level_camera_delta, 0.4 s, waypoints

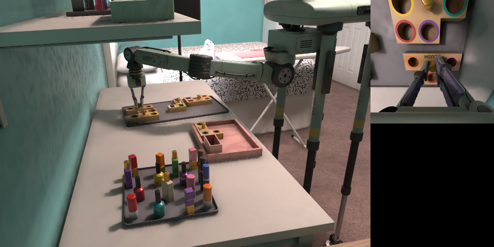R -251 494 1426, 0 100 0, -96 0 -27, 15. Base. Camera 1344, -2 39 92, 100 4 0

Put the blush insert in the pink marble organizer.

R504474497500501500494 B500500500
